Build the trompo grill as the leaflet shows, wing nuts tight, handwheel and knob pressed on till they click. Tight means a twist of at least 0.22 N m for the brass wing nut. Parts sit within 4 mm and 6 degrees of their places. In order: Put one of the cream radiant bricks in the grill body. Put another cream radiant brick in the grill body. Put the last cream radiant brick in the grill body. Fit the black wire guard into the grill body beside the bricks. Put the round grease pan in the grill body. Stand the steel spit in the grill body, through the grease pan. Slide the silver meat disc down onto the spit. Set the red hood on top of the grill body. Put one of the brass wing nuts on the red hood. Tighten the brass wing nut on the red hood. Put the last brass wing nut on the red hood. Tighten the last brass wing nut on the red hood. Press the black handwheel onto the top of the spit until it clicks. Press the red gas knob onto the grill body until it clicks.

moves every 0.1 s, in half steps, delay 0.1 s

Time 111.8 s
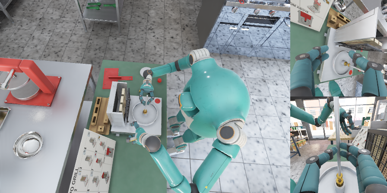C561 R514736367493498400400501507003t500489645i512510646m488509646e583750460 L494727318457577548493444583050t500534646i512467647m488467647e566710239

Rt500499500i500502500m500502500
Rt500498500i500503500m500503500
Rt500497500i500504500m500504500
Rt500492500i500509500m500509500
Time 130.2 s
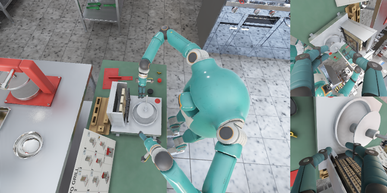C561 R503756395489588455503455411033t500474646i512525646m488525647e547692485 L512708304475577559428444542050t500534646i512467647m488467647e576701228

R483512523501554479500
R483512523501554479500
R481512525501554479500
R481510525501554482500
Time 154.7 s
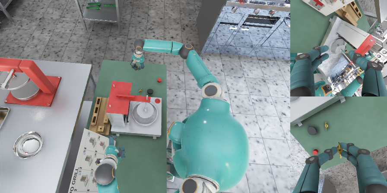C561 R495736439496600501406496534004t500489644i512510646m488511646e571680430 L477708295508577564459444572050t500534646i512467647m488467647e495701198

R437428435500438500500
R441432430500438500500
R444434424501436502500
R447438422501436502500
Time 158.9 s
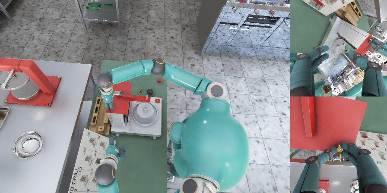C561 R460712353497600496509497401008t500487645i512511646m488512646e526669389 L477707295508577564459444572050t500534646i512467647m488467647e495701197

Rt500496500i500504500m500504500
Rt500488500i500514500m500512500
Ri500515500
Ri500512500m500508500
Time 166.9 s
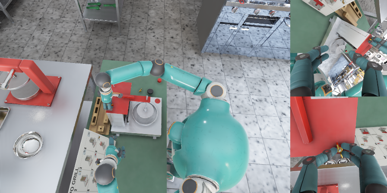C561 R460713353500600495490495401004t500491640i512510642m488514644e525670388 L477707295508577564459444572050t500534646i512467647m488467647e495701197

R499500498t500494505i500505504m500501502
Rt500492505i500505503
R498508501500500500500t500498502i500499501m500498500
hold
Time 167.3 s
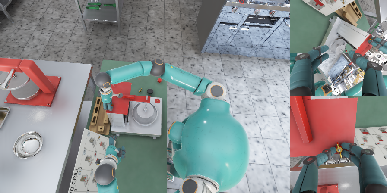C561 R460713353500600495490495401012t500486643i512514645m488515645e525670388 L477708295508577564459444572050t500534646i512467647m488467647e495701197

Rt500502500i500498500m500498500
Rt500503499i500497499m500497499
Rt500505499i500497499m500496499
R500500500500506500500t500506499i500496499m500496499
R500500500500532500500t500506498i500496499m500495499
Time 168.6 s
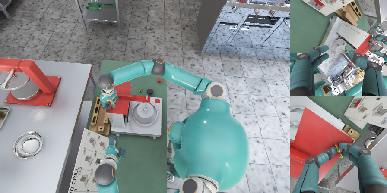C561 R460713352495600498408494462007t500488644i512509645m488515646e526670390 L477708295508577564459444572050t500534646i512467647m488467647e495701197

R500502500500578500500t500515493m500484494
R499502498500578500500t500516492i500493497m500483493
R499500498500572500500
R498502501500546500500t500517492m500481492
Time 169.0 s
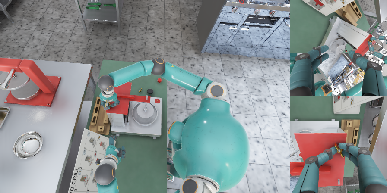C561 R460713352494600501402494516006t500488644i512508644m488516647e526669389 L477707295508577564459444572050t500534646i512467647m488467647e495701197

R498502501500518500500t500518491m500480491
Rt500519490i500494497m500479491
hold
R500502503500500500500t500521489i500493497m500477490
R500502503500486500500
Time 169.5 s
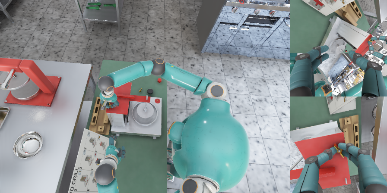C561 R460713351494600502403494523006t500488644i512507644m488516647e526669389 L477707295508577564459444572050t500534646i512467647m488467647e495701197

R500500503500472500500t500517492i500494498m500482493
R500500503500480500500t500506498i500498499m500494498
Rt500499500i500501500m500502500
Rt500497500i500502499m500504500
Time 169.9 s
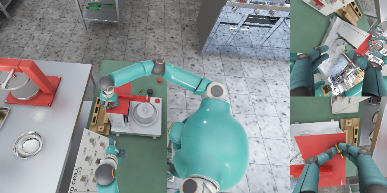C561 R460713352494600501401494510006t500488644i512508645m488515647e526669389 L477707295508577564459444572050t500534646i512467647m488467647e495701197

Rt500496500i500503500m500505500
Rt500496500i500504500m500505500
R500502500500498500500t500492500i500511501m500505500
Rt500490501i500511502m500503500
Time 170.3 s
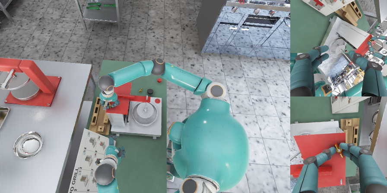C561 R460713352494600501401494510014t500484644i512512645m488520647e526669389 L477707295508577564459444572050t500534646i512467647m488467647e495701197

Rt500490502
Rt500491502
R500500500t500492502
R500492500
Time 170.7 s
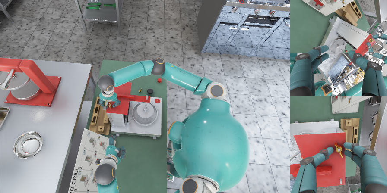C561 R460713352494600501401494509028t500477645i512521646m488522647e526669389 L477707295508577564459444572050t500534646i512467647m488467647e495701197

R502480499
R502466499500500500500t500502500
R500462500t500505499
R500466500e500474493
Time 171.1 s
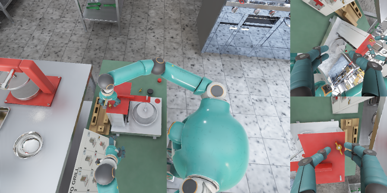C561 R460708352494600501401494509032t500472646i512522646m488522647e526666388 L477707295508577564459444572050t500534646i512467647m488467647e495701197

R500476500
R500486500
Rt500501500
hold
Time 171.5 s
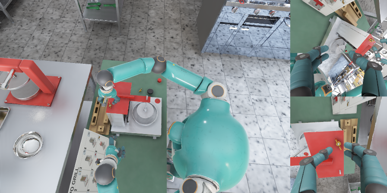C561 R460703352494600501401494509028t500476645i512522646m488522647e526663387 L477707295508577564459444572050t500534646i512467647m488467647e495701197

hold
R512498526500502500500t500496500i500504500m500504500
R527494555500504500500
R541490582500506500500i500504500
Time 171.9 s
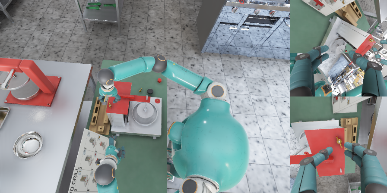C561 R463702357494600501401494511033t500474645i512524646m488524647e529664393 L477708295508577564459444572050t500534646i512467647m488467647e495701197

R550490595500508500500e557482577
R556496599499508498500e568480579
R558500599499510498500e569492573
R560514600500512497500
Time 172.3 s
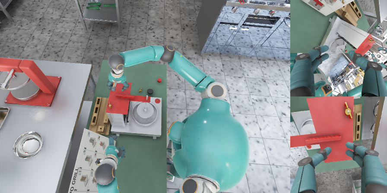C561 R474701379494600501402494517036t500473645i512526646m488526647e542661410 L477707295508577564459444572050t500534646i512467647m488467647e495701197

R558522599500512497500
R558532594500514500500
R557544590500518500500
R552558584499520498500
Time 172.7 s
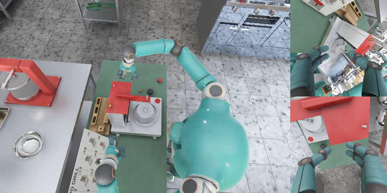C561 R487708400495600502404494528036t500473645i512526646m488526647e559665423 L477707295508577564459444572050t500534646i512467647m488467647e495701197

R547570577499520498500e567518534
R541582570500520500500
R536590560500520500500
R534600547500520500500
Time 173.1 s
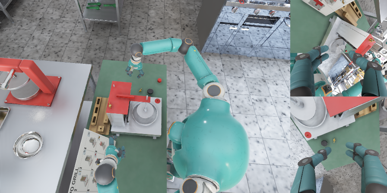C561 R496726416495600502410495542036t500473645i512526646m488526647e572671430 L477707295508577564459444572050t500534646i512467647m488467647e495701197

R531606534500518500500
R527610522500514500500
R527612515500510500500
R525614506500508500500
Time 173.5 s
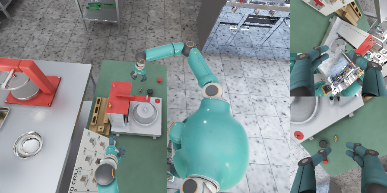C561 R503749421496600502415495552036t500473645i512526646m488526647e578679432 L477708295508577564459444572050t500534646i512467647m488467647e495701197

R521614501500506500500
R516608501500504500500
R512596503500504500500
R510574503
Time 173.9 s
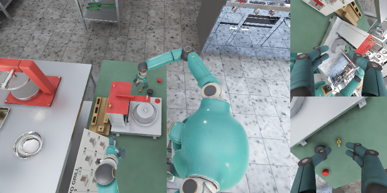C561 R507773422496600502417496555036t500473645i512526646m488526647e578690431 L477707295508577564459444572050t500534646i512467647m488467647e495701197

R507554502500502500500
R503528500
hold
hold
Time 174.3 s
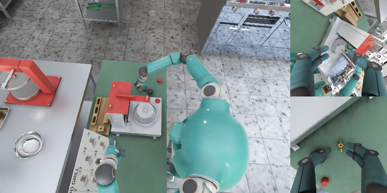C561 R508780422496600502417496556036t500473645i512526646m488526647e578694431 L477707295508577564459444572050t500534646i512467647m488467647e495701197

hold
hold
R498514507500498500500t500504500i500495500m500495500
R494526512500496500500
R496532508t500504500m500495500
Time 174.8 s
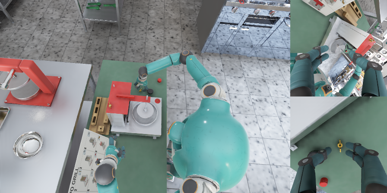C561 R507783424497600502416496554031t500475645i512523647m488523647e577695430 L477708295508577564459444572050t500534646i512467647m488467647e495701197

R498530504t500503499m500497499
R500528503t500512496i500491497m500490497
R500526500t500503499i500498499m500497499
R500516500t500509498i500492498m500493498
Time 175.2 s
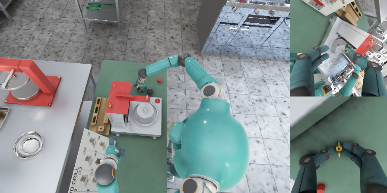C561 R507789424497600502416496554016t500483643i512517645m488516645e576699429 L477707295508577564459444572050t500534646i512467647m488467647e495701197

Rt500495503i500504502m500504502
R500504500t500494503
Rt500492504
Rt500492503
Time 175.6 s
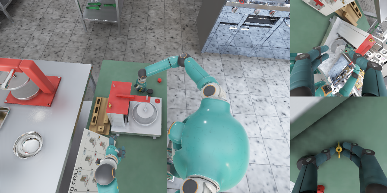C561 R507789425496600503416495554019t500483644i512520647m488519646e576699429 L477708295508577564459444572050t500534646i512467647m488467647e495701197

Rt500491503m500502500
Rt500491503
Rt500490503
R504508495500502500500t500499502i500495500m500495500
R504508495t500502501m500495500
Rt500503501i500494500m500495500
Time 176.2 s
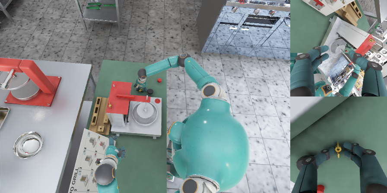C561 R507789424496600503416495555019t500482645i512519647m488519647e576699429 L477708295508577564459444572050t500534646i512467647m488467647e495701197

Rt500504501i500494500m500495500
Rt500504501i500494500m500495500
Ri500494500m500495500
Rt500505500i500494500m500495500
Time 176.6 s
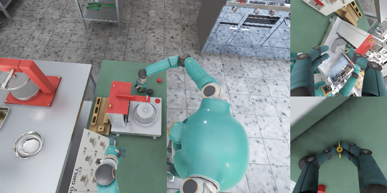C561 R507789424497600503416496555009t500486645i512513647m488513647e576699429 L477708295508577564459444572050t500534646i512467647m488467647e495701197

Rt500499500i500499499m500495500
Rt500505498i500495498m500497499
Rt500513494i500489495m500491496
Rt500522489i500483492m500486492
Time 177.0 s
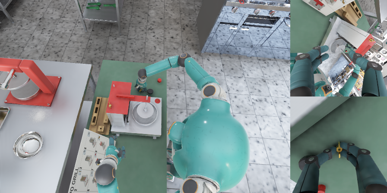C561 R507789424497600503416496555007t500486645i512511647m488510647e576699429 L477708295508577564459444572050t500534646i512467647m488467647e495701197

Rt500523488i500482491m500484492
Rt500522489
hold
hold
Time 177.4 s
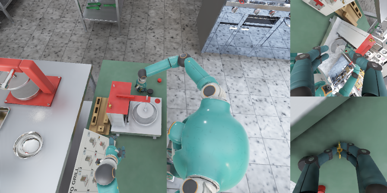C561 R507789424496600503417496555004t500488644i512510646m488509646e576699429 L477707295508577564459444572050t500534646i512467647m488467647e495701197

R494478499500494500500
R489446499500484500500e499466508
R476412498501468502500e495450509
R469398496500454500500
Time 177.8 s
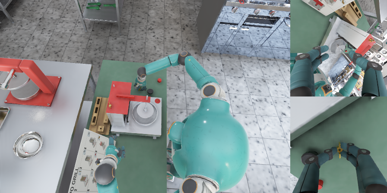C561 R504779424496600502410495544004t500488644i512510646m488509646e576693430 L477708295508577564459444572050t500534646i512467647m488467647e495701198

R464388495500446500500
R464390492500442500500
R461390492500440500500
R460392490500438500500
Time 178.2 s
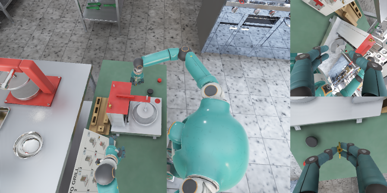C561 R496754422495600500400495503004t500488644i512510646m488509646e572683430 L477707295508577564459444572050t500534646i512467647m488467647e495701197

R459394486500438500500
R457394483500438500500e457458483
R452398477499440498500e449458476
R448400469500442500500
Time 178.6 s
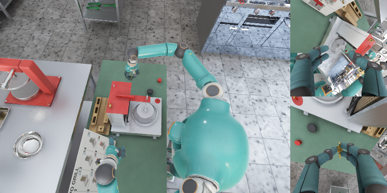C561 R486731418496600498409495458004t500488644i512510646m488509646e563675426 L477707295508577564459444572050t500534646i512467647m488467647e495701197

R447404460500444500500
R443408453500444500500
R441420440500444500500
R440432428501444502500
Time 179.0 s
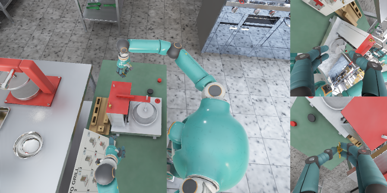C561 R474711407497600496434495425004t500488644i512510646m488509646e548668417 L477707295508577564459444572050t500534646i512467647m488467647e495701198

R445456421501444502500
R453480420500448500500
R466500433500458500500
R478508451501470502500e475496471
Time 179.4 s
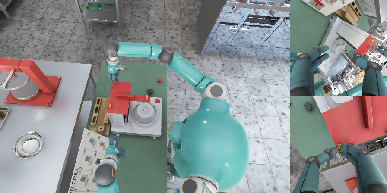C561 R464705391499600495467495406004t500488644i512510646m488509646e536665404 L477708295508577564459444572050t500534646i512467647m488467647e495701197

R490508475501484502500
hold
R500502500
hold
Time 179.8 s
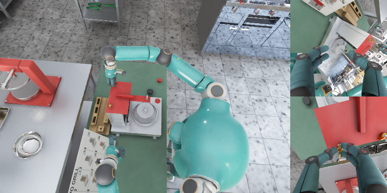C561 R463706387498600496474496404004t500488644i512510646m488509646e535664402 L477707295508577564459444572050t500534646i512467647m488467647e495701197

hold
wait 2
R498510501
R497518502
R497520502
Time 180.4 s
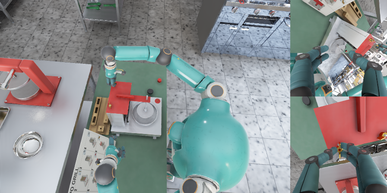C561 R463707387498600496474496404004t500488644i512510646m488509646e535665403 L477707295508577564459444572050t500534646i512467647m488467647e495701197

R498516501
R500510500
hold
hold
